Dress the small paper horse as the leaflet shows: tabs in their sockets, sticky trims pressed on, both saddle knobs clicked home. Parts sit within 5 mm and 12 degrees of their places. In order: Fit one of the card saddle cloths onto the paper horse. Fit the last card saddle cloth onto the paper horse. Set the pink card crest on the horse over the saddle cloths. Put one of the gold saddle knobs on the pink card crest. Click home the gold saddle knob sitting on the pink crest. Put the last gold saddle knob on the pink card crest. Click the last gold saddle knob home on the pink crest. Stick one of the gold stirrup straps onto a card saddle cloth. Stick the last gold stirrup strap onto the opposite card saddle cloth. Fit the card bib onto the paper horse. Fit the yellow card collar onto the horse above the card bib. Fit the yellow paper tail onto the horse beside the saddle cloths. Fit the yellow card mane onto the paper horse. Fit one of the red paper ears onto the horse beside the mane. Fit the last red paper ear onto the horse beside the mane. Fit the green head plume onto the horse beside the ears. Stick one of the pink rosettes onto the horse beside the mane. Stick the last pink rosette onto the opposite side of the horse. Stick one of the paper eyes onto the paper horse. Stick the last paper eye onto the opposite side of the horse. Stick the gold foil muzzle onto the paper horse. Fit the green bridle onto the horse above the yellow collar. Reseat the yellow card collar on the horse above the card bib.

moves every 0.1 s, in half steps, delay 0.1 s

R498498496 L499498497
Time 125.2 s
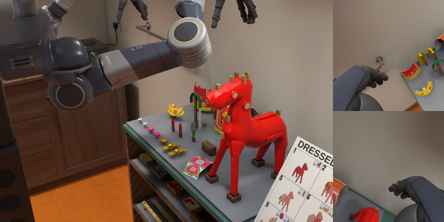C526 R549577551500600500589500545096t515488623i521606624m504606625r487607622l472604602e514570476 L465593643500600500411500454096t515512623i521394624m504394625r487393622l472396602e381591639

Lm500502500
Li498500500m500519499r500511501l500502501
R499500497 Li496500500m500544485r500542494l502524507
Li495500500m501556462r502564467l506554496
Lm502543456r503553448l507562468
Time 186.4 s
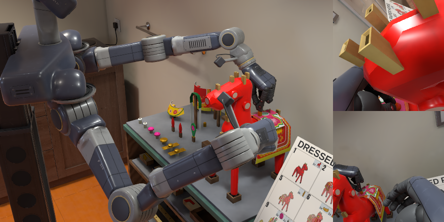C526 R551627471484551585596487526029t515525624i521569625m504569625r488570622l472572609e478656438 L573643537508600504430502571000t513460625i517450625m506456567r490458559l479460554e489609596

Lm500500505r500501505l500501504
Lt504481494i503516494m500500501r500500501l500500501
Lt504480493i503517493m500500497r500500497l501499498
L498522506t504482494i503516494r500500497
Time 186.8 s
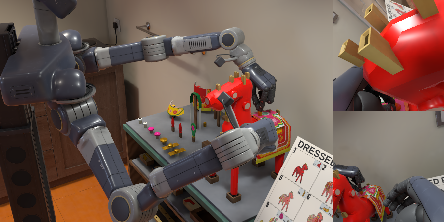C526 R551627471484551585596487526029t515525624i521569625m504569625r488570622l472572609e478656438 L573643537508600504430502571000t513459625i517450625m506456571r490459564l479461557e489609596

Lt505480492i504520491m500500497r500500497l501499498
Lm500500497r500500497l500500498
hold
Lm500500497r499499497l500500498
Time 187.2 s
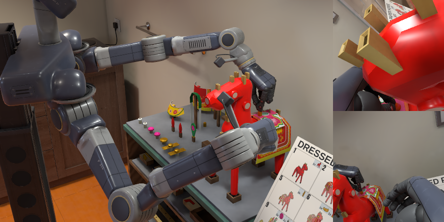C526 R551627471484551585596487526029t515525624i521569625m504569625r488570622l472572609e478656438 L573643537508600504430503571000t512459625i517450625m506456567r490459560l479460554e489609596

L499500504t504482494i503516493m500500499r499500499
L500496506t504494498i501504498m500500503r500500502l500500502
L499486510499498502500t503508499i498487501m500501507r500501507l500501506
L491466516t503512500i498483501m500501508
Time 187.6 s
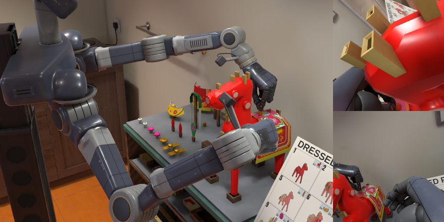C526 R551628471484551585596487526029t515525624i521569625m504569625r488570622l472572609e478656438 L573642537507600505429501571000t512459625i517450625m506456566r490459558l479460553e489609595

L485462537496494501500t502512500i498487500m500500506
L479480573493488504500m500500502r500500502
L478502600490484506500m500499501l501500501e485512596
L474512605488484505500r500500501e475516603
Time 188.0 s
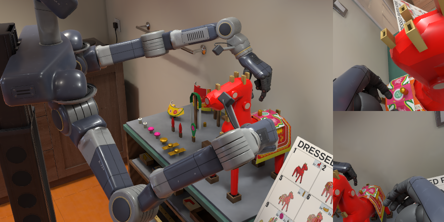C526 R551627471484551585596487526029t515525624i521569625m504569625r488570622l472572609e478656438 L571637549504600502425502566010t515471624i515435625m506457574r490460565l478461559e488607604

L470516604488484505500e465522600
L467518601488484505500e462526591
L465520600488484505500e458528584
L463522600488482505500e450528579
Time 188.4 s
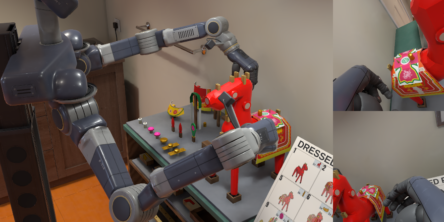C526 R551627471484551585596487526029t515525624i521569625m504569625r488570622l472572609e478656438 L565641571501600493417505556011t515471624i515435625m506456574r490460566l479461560e480611627

L463524600486482504500e446532574
L461526599487482502500e443536569
L459528599489482503500e439538560
L458528596489482503500e439532553
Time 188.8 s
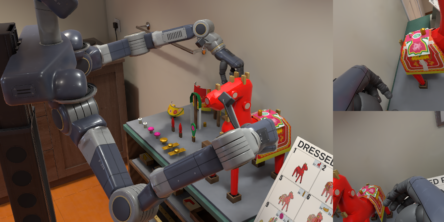C526 R551627471484551585596487526029t515525624i521569625m504569625r488570622l472572609e478656438 L557646592501599484410508543011t515471624i515435625m506456574r490460566l479461560e468618644

L458530596489482503500
L456534596489480503500
L457534594487480502500
L455538591487480502500e432536528
